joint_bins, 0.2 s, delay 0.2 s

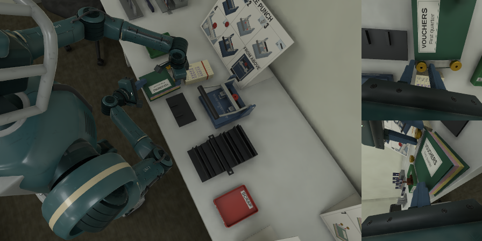R joints 31 -1 -90 84 143 76 -26, 422 130 856, 91 18 -37, -25 -49 -84, 0. L joints 72 9 -91 60 76 -78 25, 536 39 863, 1 1 -100, 48 88 1, 34. Torso joints 465. Base. Camera 132 -342 1745, 30 24 -93, 72 -69 5

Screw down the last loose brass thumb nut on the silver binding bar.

128 128 128 128 128 128 128 0 127 127 131 126 127 126 211 78 128 128 128 128
